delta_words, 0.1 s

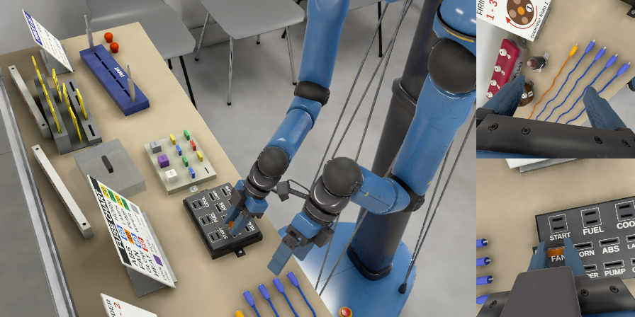R 1 1148 853, -44 87 -22, -44 0 90, 28. L 118 961 627, -41 87 -28, 58 49 65, 94. Base. Camera 1216, 1 72 69, 100 -1 0

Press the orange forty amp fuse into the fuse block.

R down 8 away 1 close 10 L right 0 B500500500
